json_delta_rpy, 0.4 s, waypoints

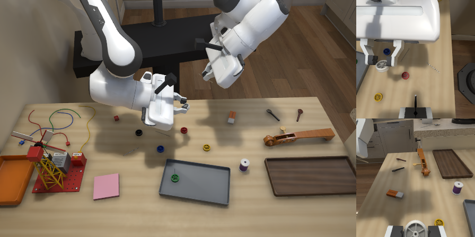R 726 -79 161, 20 93 -30, 97 -22 -4, 25. L 673 12 222, -5 -64 -76, -99 13 -4, 1. Camera 1274 -221 738, -64 15 -75, 23 97 -1

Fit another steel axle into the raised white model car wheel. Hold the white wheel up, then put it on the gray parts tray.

{"right": {"position": {"x": -26.1, "y": 39.8, "z": 32.5}, "rotation": {"roll": 8.5, "pitch": -4.6, "yaw": 7.4}, "grip": 0.00}, "left": {"position": {"x": 17.7, "y": -18.0, "z": 38.6}, "rotation": {"roll": -10.9, "pitch": 3.9, "yaw": 2.1}, "grip": 0.00}}
